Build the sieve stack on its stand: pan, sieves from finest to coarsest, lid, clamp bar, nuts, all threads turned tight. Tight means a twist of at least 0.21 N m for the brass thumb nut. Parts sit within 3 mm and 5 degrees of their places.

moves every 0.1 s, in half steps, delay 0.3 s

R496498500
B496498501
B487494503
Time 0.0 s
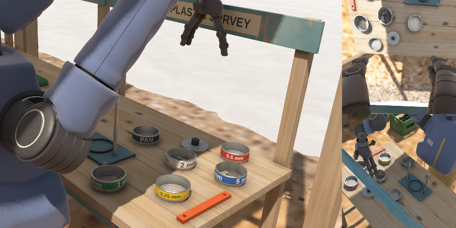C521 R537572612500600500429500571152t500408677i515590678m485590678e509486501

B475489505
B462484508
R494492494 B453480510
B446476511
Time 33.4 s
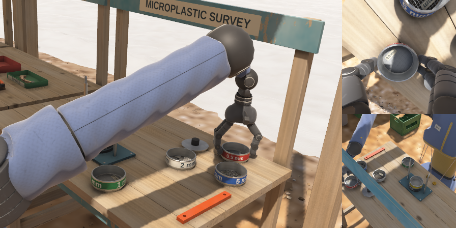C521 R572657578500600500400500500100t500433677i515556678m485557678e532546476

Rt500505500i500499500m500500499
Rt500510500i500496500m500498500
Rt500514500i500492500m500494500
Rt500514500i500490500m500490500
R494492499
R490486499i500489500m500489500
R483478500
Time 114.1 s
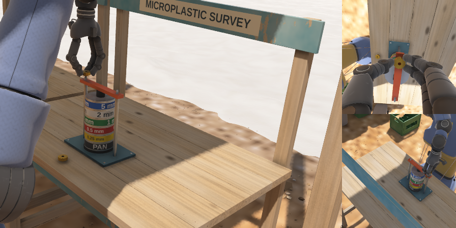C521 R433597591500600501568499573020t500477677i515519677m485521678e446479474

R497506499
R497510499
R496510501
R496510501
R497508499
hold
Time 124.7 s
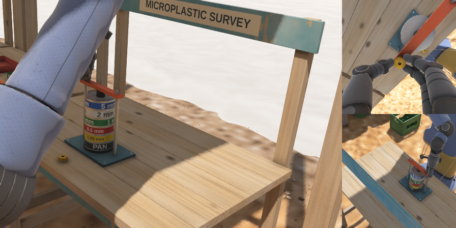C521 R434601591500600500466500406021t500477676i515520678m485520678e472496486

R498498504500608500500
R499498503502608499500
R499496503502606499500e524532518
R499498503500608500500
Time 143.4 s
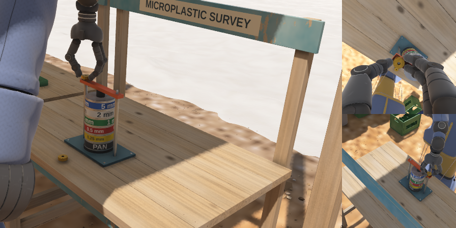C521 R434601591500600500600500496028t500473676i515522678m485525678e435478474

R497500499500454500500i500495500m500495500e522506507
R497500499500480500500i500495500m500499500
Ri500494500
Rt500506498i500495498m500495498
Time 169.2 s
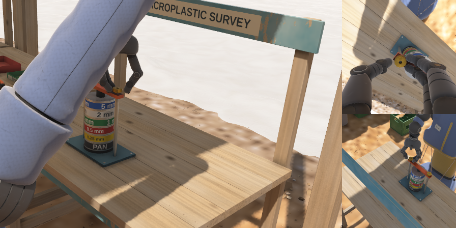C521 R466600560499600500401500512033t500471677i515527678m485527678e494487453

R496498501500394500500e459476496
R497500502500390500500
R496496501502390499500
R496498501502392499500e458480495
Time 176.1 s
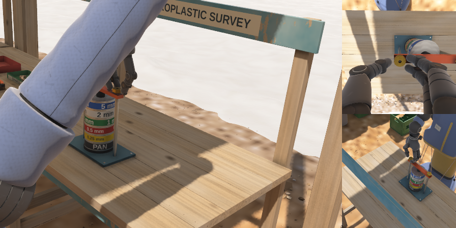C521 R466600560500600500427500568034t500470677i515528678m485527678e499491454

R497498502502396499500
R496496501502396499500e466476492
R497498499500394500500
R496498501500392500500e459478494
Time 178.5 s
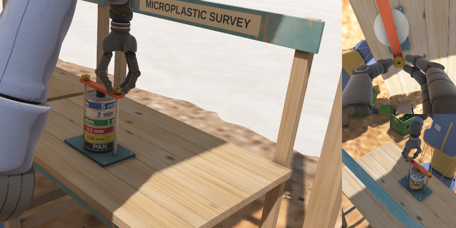C521 R465600560500600500589500546025t500474677i515523678m485521678e457469448

Ri500495500
Rt500505498i500498499m500495499
Rt500509497i500497498m500492498
R496498498499502498500t500508498m500493499
R496498501499524498500t500508498i500496498e543514503
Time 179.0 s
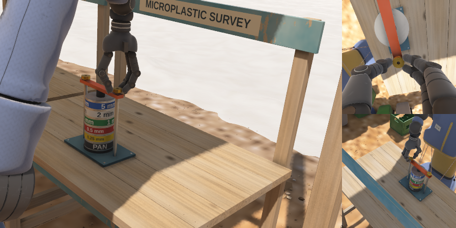C521 R465600560499600500588500547024t500472677i515518679m485519678e457469448

R496498501500552500500t500509497i500494498m500493498e590528505
R498498501500580500500i500493498m500491497e598534506
R497498502500598500500t500509497m500490497
R496498501500606500500t500511496i500493497m500490496
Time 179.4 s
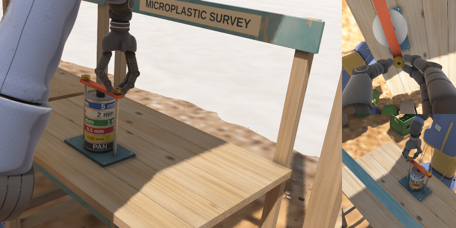C521 R465600560500600500595500530021t500474676i515518678m485519679e465472448

R497498502500608500500i500493497m500489496
R495498503499608498500
R496498505499608498500e543526514
R496498505500608500500
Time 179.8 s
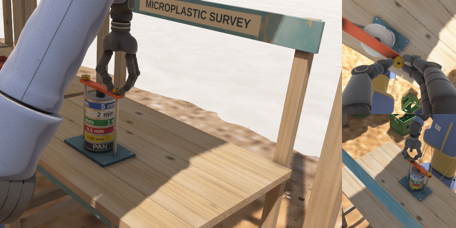C521 R465601560499600500591501458020t500475676i515517677m485518678e479478449

R498496504500610500500
R498496504502610499500e544530511
R498498504502608499500
R498496504500604500500
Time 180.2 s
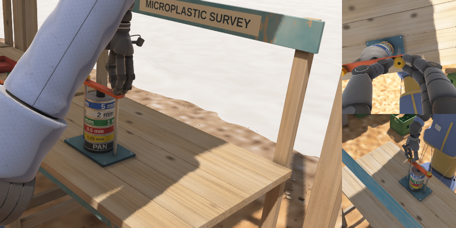C521 R465601560500600500534500406020t500476676i515518677m485519678e488483452

R501498504500604500500t500508498i500490497m500486496e536530514
R498498504500606500500
R499496503500602500500
R499498503500596500500e531526513
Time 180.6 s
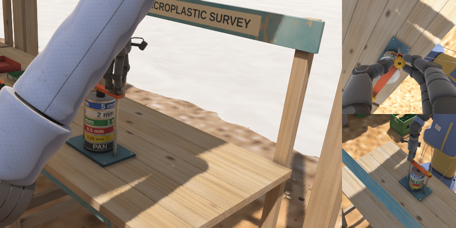C521 R466601560500600500459500409020t500477676i515519678m485520679e496489454

R499498503499592498500e513512508
R499498503501594497500e512512507
R499498503502600499500
R499498503500602500500e528528510
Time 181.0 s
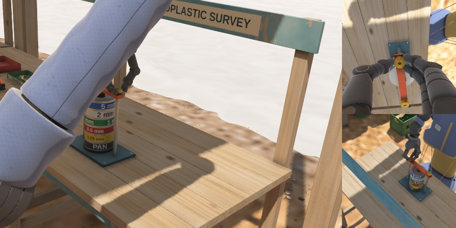C521 R466601560500600500410499457020t500476676i515519678m485520679e501493456

R501498504500602500500
R499498503499602498500
R501498502500600500500e526526509
R499498503500602500500
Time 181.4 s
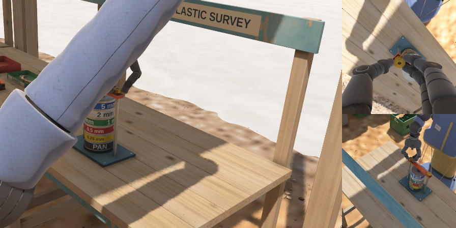C521 R465601560500600500402500519020t500476676i515519678m485519679e505496457

R499498503502600499500
R501498502499600498500e521524510
R500498500500596500500e509512503
R500498500500586500500e489484491
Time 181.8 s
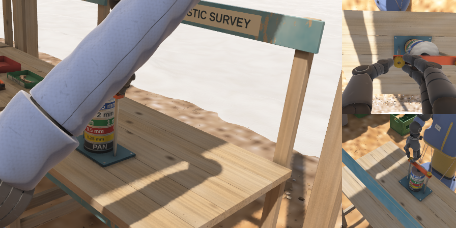C521 R465601560500600500439500580020t500475676i515518678m485519679e509501459

R500498500500568500500e474468483
R500498500499540498500
hold
hold
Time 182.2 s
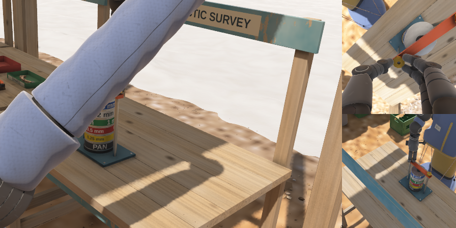C521 R465601560500600500506500600020t500475677i515517678m485518679e508500459

R499496498t500509497i500493497m500490496e496492491
R499494498502494499500t500504499i500497499m500495499e489484488
R501494497502470499500t500499500i500501500m500501500e487482487
R502494499500442500500t500498500i500502500m500502500
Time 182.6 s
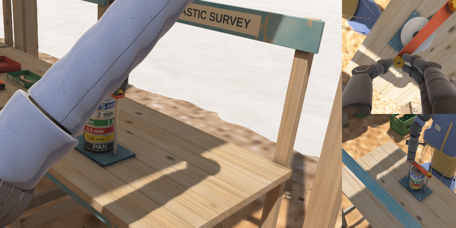C521 R465601560500600499512501599020t500474677i515517678m485518679e507500459

R500494500500416500500t500497500i500502500m500503500e483480490
R500496500500402500500t500496500i500502499m500504499
R497496499500396500500t500496500i500506499m500509499e475476488
R498500501500394500500t500499500i500506499m500507499
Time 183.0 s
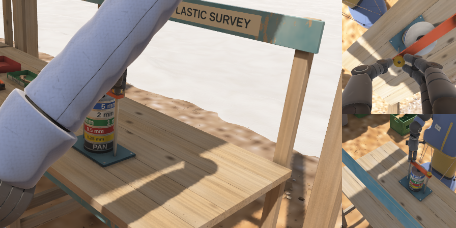C521 R466600560500600500476500597026t500473677i515522679m485520679e503495456

R498498501502394499500t500501500e471476488
R498498501500396500500i500502500
R498498501500396500500e470476491
R498500501500396500500
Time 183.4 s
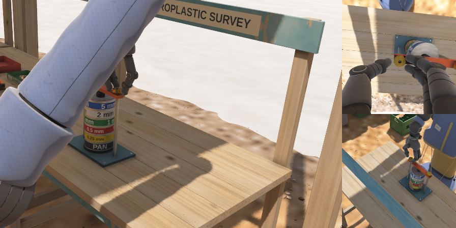C521 R466600560500600500416500554035t500470677i515528678m485527678e497489454

R498498501502396499500e467476491
R496498501500394500500
R496496501500392500500e463476491
R496498501500392500500
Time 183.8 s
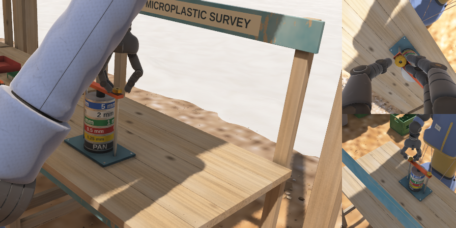C521 R466600560500600500402500481034t500471677i515528678m485528678e489483452

R496498501500392500500e461478492
R496500501500392500500
R496498501503392501500e458480495
R496498501501392502500
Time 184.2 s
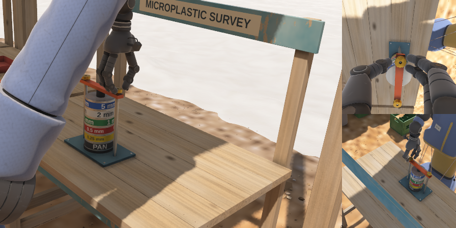C521 R466600560500600499444499417034t500471677i515528678m485528678e480478450

R494496499500392500500
R496498501502390499500e454484500
R494498499503390501500
R496498498500392500500
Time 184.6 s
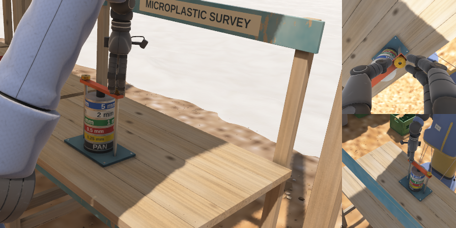C521 R466600561500600499519499402034t500471677i515528678m485528678e469473449

R496500498500390500500e450488505
R496500498500388500500
R496500498500390500500
R498500497500396500500e486498505
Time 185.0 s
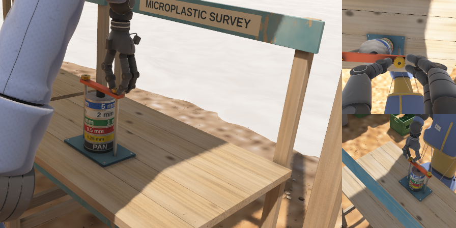C521 R465600561500600500584500445034t500471677i515528678m485528678e458470449

R496500498500404500500t500505500i500495500m500495500e517504503
R499500498501416502500e540510502
R497500499500436500500t500505500e541512504
R497500499500464500500t500501500i500495500m500495500
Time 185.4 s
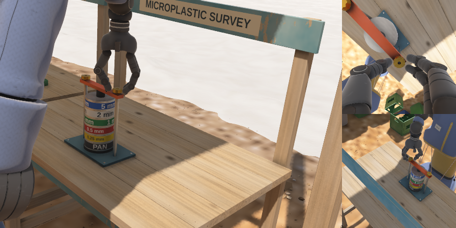C521 R465600560500600500598500518033t500472677i515528678m485527678e452468449

Rt500500499i500496500m500495500
Ri500496500m500495500
Ri500495500m500495500
Rm500501500
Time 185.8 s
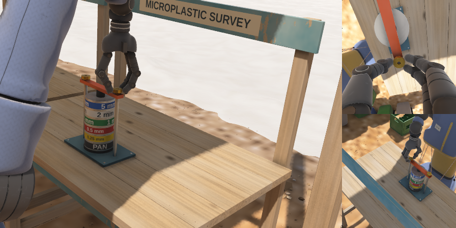C521 R465601560500600500588500547026t500474677i515522678m485522678e457469448

Rt500504499i500498499m500498499
Rt500509498i500496498m500495498
Rt500510497i500495498m500493498
R497498499500512500500t500508497e525508505
R497498502500538500500t500508497e568522505
R497498502500566500500t500508498e597534507
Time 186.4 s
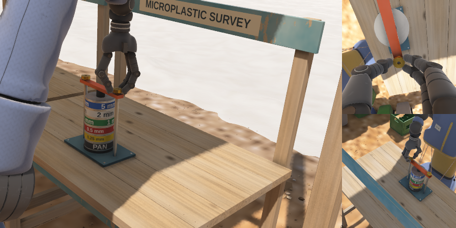C521 R465601560500600500589500546022t500474676i515519678m485519678e457469448

R498498501500588500500t500508498i500494498m500492498
R497498502500604500500t500510497i500494498m500492497
R497498502499608498500t500511496i500493498m500492497
R497498502499612498500t500511496m500491496
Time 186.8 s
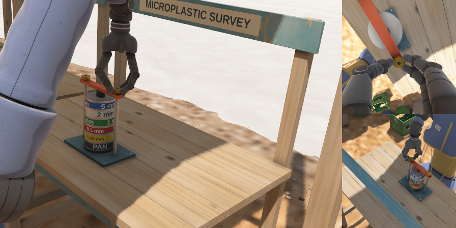C521 R465601560500600500600500505021t500474676i515518678m485519678e471474448

R498498504500612500500
R498498504500608500500i500493497
R498496504500610500500e543528514
R498498504500610500500
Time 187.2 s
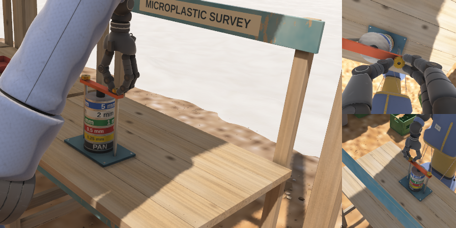C521 R465601560500600500574500433021t500476676i515518678m485520678e482479450

R498498504500610500500
R499496503500606500500t500509497i500492497m500488496e541530514
R499496503499606498500
R498496504499604498500
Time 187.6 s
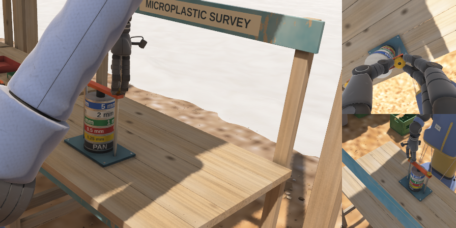C521 R466601560499600500505500400020t500477676i515519678m485521678e492485452

R499498503500604500500e535530513
R499496503502600499500
R499496503502594499500e524522508
R498496504500590500500e516514506
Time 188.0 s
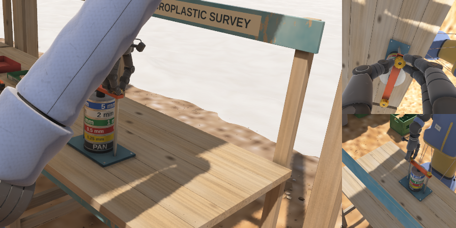C521 R466601560500600500443499418020t500477676i515520678m485521678e497490455

R498496504500596500500t500507498i500490497m500487496
R499496503500602500500e527524511
R499496503500604500500
R498496504500606500500e527528511
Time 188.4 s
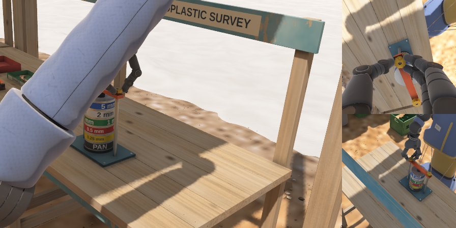C521 R466601560500600500404500473020t500477676i515520678m485521678e502493456

R499496503500606500500
R499496503499602498500
R499498503499600498500e519524511
R499496503502602499500
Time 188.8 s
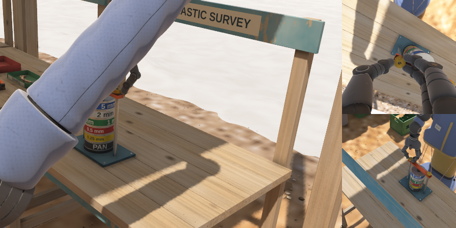C521 R465601559499600500416500555021t500476676i515520678m485520678e508500458

R498496501502600499500e519522507
R499498503500592500500e499498498
R498496501500580500500e476470485
R500496500500550500500t500511496m500491497e477470484
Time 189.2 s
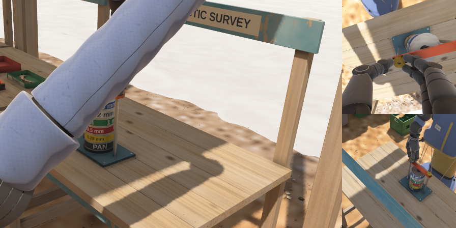C521 R465601560500600500473500596021t500476676i515519678m485519678e512504460

R500496500502522499500
hold
hold
Rt500509497i500494497m500492497e496494498
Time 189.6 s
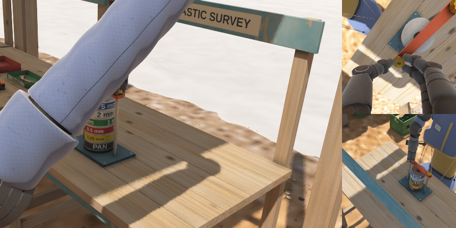C521 R465601560500600500511500599020t500475676i515518678m485518678e508500458

R500494500500494500500t500504499i500497499m500497499e488486493
R500492500500470500500t500499500i500501500m500501500e484484491
R500490500500442500500t500498500i500502500m500502500e484484491
R501492502502418499500t500497500i500502500m500503500e482480491
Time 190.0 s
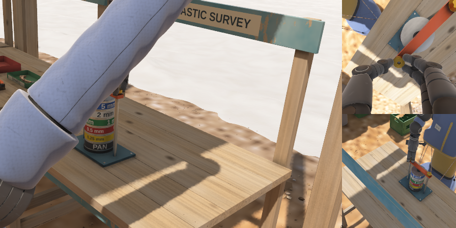C521 R465601560500600500510500599021t500475676i515519678m485519678e506498457

R500496500502402499500t500496500i500503500m500504500e479478490
R498498501500396500500t500497500i500506500m500507500
R498498501500396500500t500499500i500507499e474478491
R498500501500396500500i500505500
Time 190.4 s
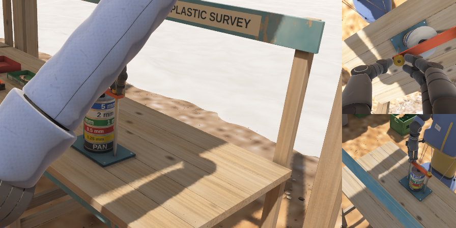C521 R466600560500600500466500594026t500472677i515522678m485521678e503494456

R497498499502396499500i500502500e469476490
R498498501502396499500
R498496501500396500500i500499500e468476492
R497498502500396500500
